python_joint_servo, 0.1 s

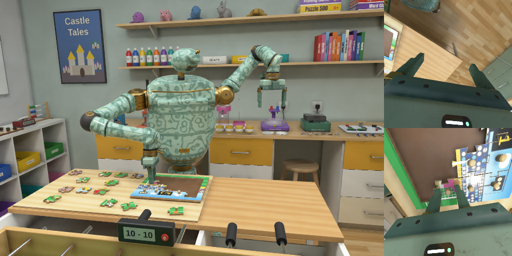R joints 85 48 -100 123 -140 93 -23, 396 -183 33, 1 1 -100, 96 -28 1, 34. L joints 25 139 -9 117 163 -92 39, 354 415 359, 0 0 -100, 0 100 0, 110. Torso joints 244. Base. Camera 1690 -174 555, -97 14 -21, 15 99 -2
right.servo_j([1.491, 0.834, -1.744, 2.155, -2.443, 1.620, -0.393])
right.gripper.move(0.034)
left.servo_j([0.439, 2.418, -0.165, 2.048, 2.853, -1.600, 0.676])
left.gripper.move(0.110)
torso.move(0.244)
base.move(0.000, 0.000, 0.000)

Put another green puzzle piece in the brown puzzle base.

right.servo_j([1.499, 0.839, -1.742, 2.162, -2.439, 1.627, -0.395])
